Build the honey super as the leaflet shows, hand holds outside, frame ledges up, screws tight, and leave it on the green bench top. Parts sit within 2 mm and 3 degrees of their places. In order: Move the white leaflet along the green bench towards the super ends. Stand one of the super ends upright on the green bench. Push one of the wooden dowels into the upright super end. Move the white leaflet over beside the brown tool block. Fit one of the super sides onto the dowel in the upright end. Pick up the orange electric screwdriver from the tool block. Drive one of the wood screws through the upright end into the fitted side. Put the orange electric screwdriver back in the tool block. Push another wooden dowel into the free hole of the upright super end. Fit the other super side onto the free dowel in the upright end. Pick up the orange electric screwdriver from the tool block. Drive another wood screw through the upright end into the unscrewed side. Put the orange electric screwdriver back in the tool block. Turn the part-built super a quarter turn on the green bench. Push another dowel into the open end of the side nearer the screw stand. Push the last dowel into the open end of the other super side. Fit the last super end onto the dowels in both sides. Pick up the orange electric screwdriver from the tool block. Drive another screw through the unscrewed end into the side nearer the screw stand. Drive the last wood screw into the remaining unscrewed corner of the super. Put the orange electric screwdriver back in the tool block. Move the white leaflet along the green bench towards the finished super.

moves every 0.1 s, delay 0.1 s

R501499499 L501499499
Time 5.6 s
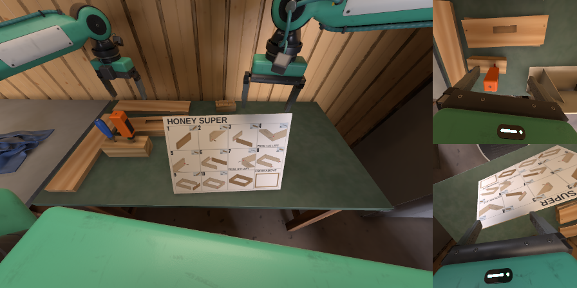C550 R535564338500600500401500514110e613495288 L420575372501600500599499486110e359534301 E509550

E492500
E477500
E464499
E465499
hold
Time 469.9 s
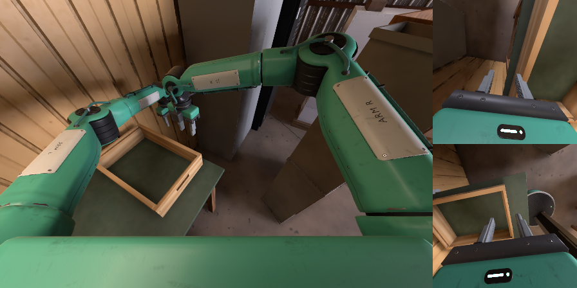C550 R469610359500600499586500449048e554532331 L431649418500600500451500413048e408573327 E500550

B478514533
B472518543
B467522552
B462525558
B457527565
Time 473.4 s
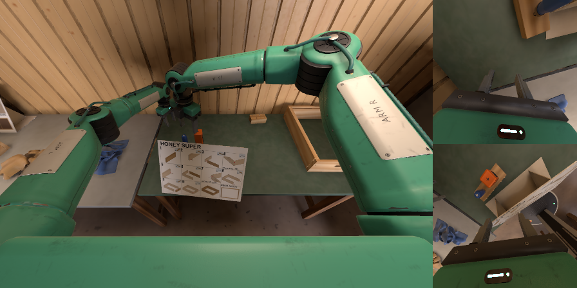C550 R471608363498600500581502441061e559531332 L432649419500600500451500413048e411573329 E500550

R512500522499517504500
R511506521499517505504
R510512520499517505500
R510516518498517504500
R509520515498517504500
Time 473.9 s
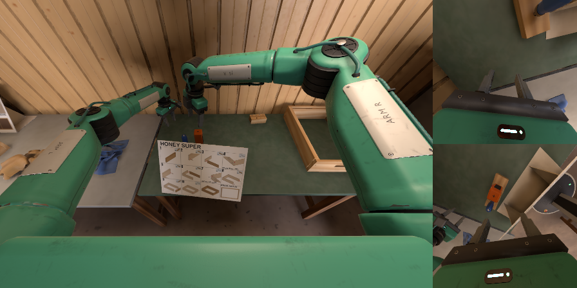C550 R477609376489599500558506419070e564534333 L432649419500600500451500413048e411573329 E500550

R508521513498517505500
R507522512498517505500
R506523511497517504500
R505525509497517504500
R504525509497517505500
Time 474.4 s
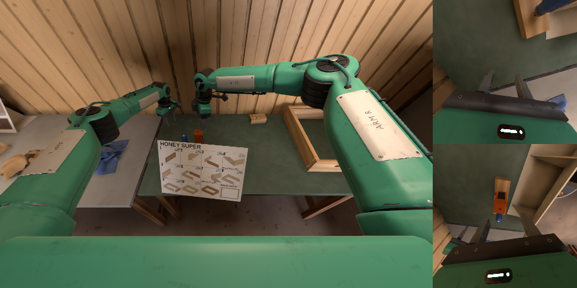C550 R480621383481598499529505405070e567543334 L432649419500600500451500413048e410573329 E500550

R505525508497517505500
R504522507497515504500
R503514503498510503500
R502504500499504501500
R501499499 L500498497
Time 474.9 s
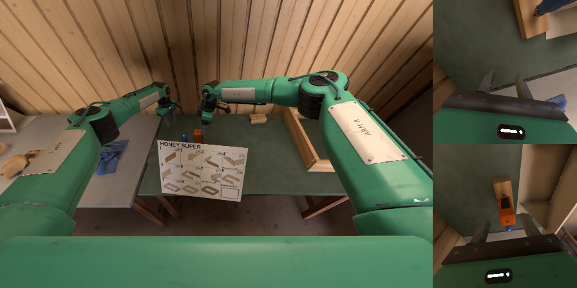C550 R482633387474597500502500400070e568551334 L432649419500600500451500413048e410573329 E500550

hold
hold
hold
hold
R494506496500499500500
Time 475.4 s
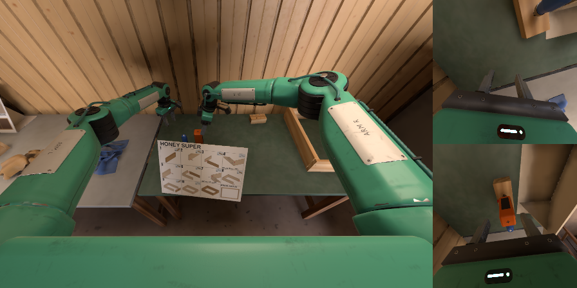C550 R482633388474597499502500400070e568551335 L431649419500600500451500413048e410573329 E500550

R488515494
R487525495
R490530498
R492533498
R493533498
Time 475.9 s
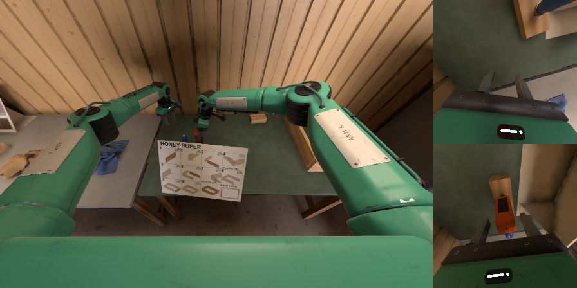C550 R476644386474597499503500400070e563557335 L431649419500600500451500413048e410573329 E500550

R494527498
R496518498
R498509498
hold
hold
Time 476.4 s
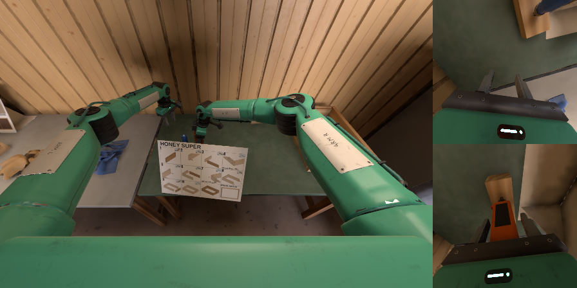C550 R473655386474597499503500400070e557566334 L432649419500600500451500413048e410573329 E500550

R502499499500500500460
R501499499500500500460
R501499499500500500460
R501498498501500500460
R501498498500500500490
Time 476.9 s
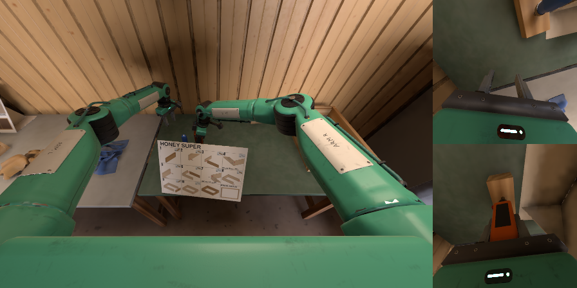C550 R473655386474597499503500400042e557566334 L431649419500600500451500413048e410573329 E500550

R501498499500500500490
R501498499500500500490
hold
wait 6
R501487499 L501498481
R501476499 L501498464
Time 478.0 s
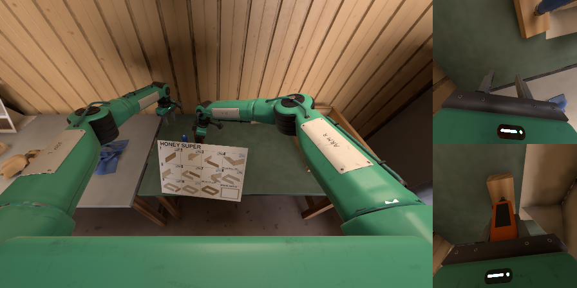C550 R473655386475597499503500400042e557566334 L432649418500600500451500413048e410573329 E500550

R500468498 L499498454
R500466498 L501498452e460495482
R502464498 L502498464
R503464499 L502498483
R502460500500500501500
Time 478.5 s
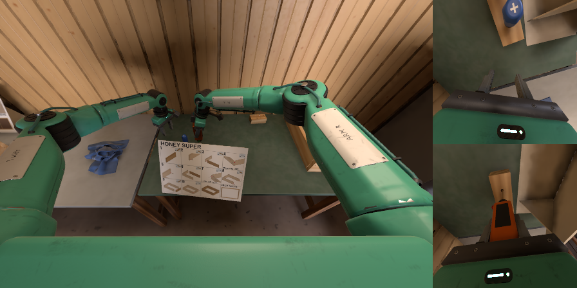C550 R474637386475597500503500400042e561555335 L432649399500600501450501413048e387570319 E500550

R501456499
R500464499
R501483497
R501495498
L501499499
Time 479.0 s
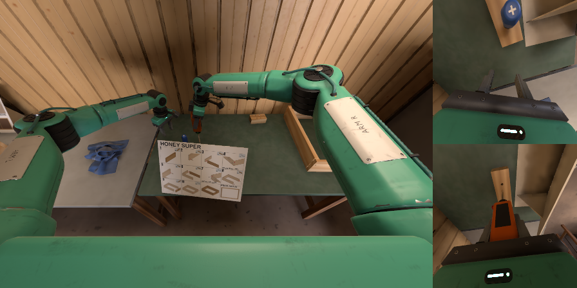C550 R473625386474597500503500400042e563547335 L432649398500600500451500413048e387570319 E500550

hold
hold
hold
R501498498 L501499499
L501499500
hold
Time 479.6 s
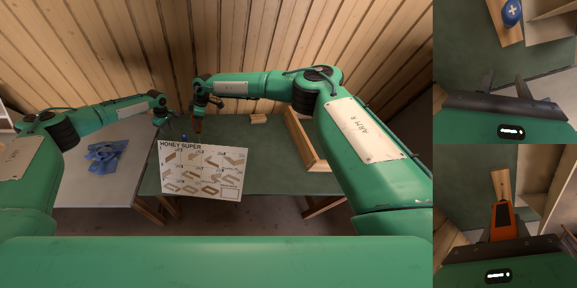C550 R473625386474597500503500400042e563548335 L432649399500600500451500413048e387570319 E500550

R502499499
hold
B501500500
B505498500
B513494500
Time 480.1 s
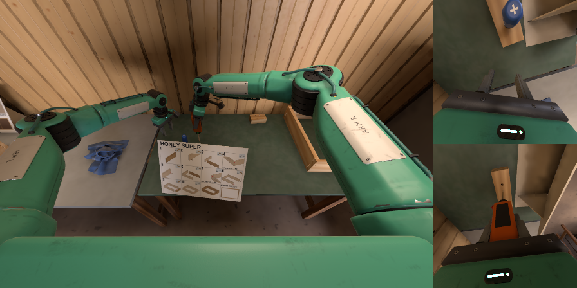C550 R473625386474597499503500400042e563548335 L432649399500600500451500413048e387570319 E500550

B522490500
B530486500
B537483500
B542480500
B547479500
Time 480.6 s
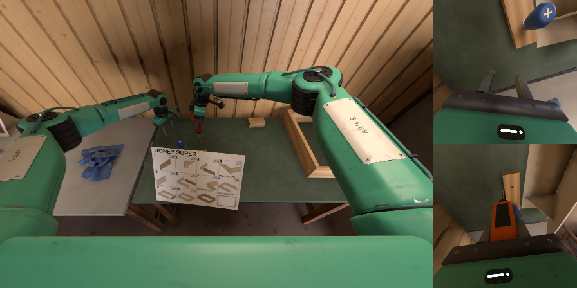C550 R474625387474597499503500400042e563548335 L432649399500600500451500413048e388571320 E500550

B549477500
B550477499
B549477499
B547479500
B543480500
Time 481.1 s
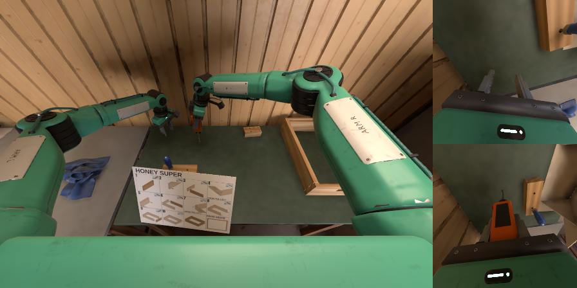C550 R473625386474597499503500400042e563548336 L432649399500600500451500413048e388570321 E500550

B539482500
B532485499
B525489499
B516493500
B508497500
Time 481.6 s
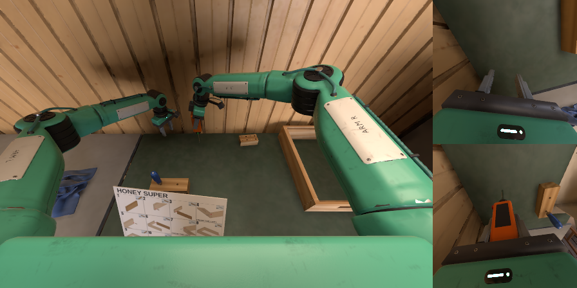C550 R473625386474597499503500400042e562547334 L431649398500600500451500413048e386570318 E500550

hold
hold
hold
R502499500
hold
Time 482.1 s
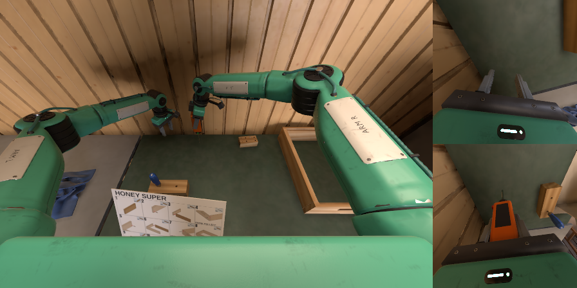C550 R474625386474597500503500400042e563548335 L432649399500600500451500413048e387570320 E500550

hold
hold
hold
hold
hold
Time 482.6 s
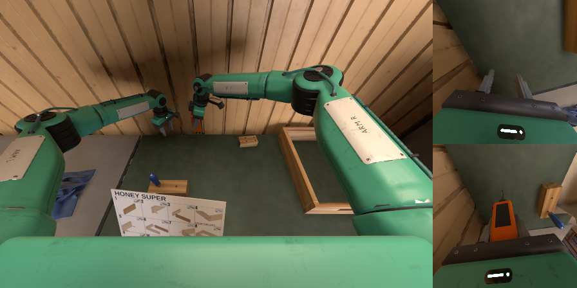C550 R473625386474597499503500400042e563548335 L432649399500600500451500413048e387570319 E500550

R521497508500504500500
R541496516500509500500
R552493521500511500500
R551493520500511500500
R549492520500511499500
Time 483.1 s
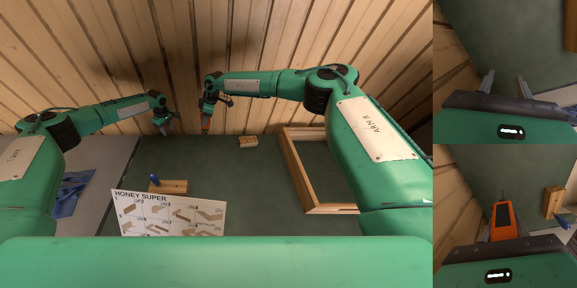C550 R489624393474597502491500400042e575546334 L432649399500600500451500413048e387570319 E500550

R548492519500511499500
R547491520500511500500
R547492520500510500500
R549493520500511500500
R549495520501511500500
